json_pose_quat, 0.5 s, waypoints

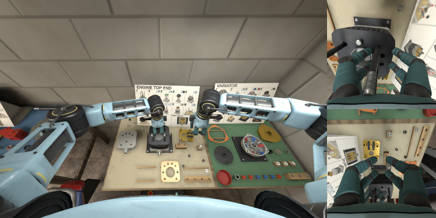R 404 -172 1005, 0 0 -100, -100 -1 0, 17, tips 18 -16 131, 19 17 131, -19 16 131, -19 -16 131. L 443 29 937, 0 -2 -100, 100 7 -1, 38, tips 19 27 130, 19 -26 131, -19 -24 130, -19 24 130. Base. Head 0 52. Camera 130 0 1526, 62 0 -79, 0 -100 0
{"right": {"position": [0.404, -0.172, 1.005], "rotation": [0.000, -0.711, 0.704, 0.000], "gripper": 0.017, "thumb": [0.018, -0.016, 0.131], "index": [0.019, 0.017, 0.131], "middle": [-0.019, 0.016, 0.131], "ring": [-0.019, -0.016, 0.131]}, "left": {"position": [0.443, 0.029, 0.937], "rotation": [0.006, 0.682, 0.731, -0.009], "gripper": 0.038, "thumb": [0.019, 0.027, 0.130], "index": [0.019, -0.026, 0.131], "middle": [-0.019, -0.024, 0.130], "ring": [-0.019, 0.024, 0.130]}, "base": [0.000, 0.000, 0.000], "head": [-0.001, 0.901]}

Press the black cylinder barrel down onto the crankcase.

{"right": {"position": [0.402, -0.172, 1.006], "rotation": [0.001, -0.711, 0.704, 0.000], "thumb": [0.018, -0.017, 0.131]}, "left": {"position": [0.440, 0.029, 0.938], "rotation": [-0.002, 0.690, 0.724, -0.011], "gripper": 0.000, "thumb": [0.019, -0.006, 0.116], "index": [0.019, 0.020, 0.104], "middle": [-0.019, 0.019, 0.104], "ring": [-0.019, -0.020, 0.104]}}
